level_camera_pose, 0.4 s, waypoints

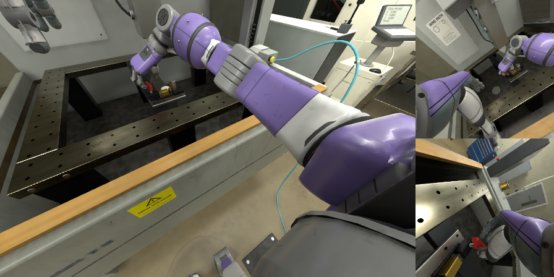R -237 276 520, -29 89 35, -77 0 -64, 19, tips 15 30 124, 24 63 125, 6 64 125, -10 40 66. L -207 43 217, 0 100 0, 53 0 -85, 96, tips 15 12 123, 21 -106 124, 4 -106 125, -13 -107 122. Camera 1367, 0 76 64, 100 0 0
R441569380471589535423500436019t500500500i500500500m500500500r500500500 L448511304500600500553500415096t500500500i500500500m500500500r500500500

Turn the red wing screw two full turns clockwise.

R441571380471589535423500437012i499493500m500493500r500500498
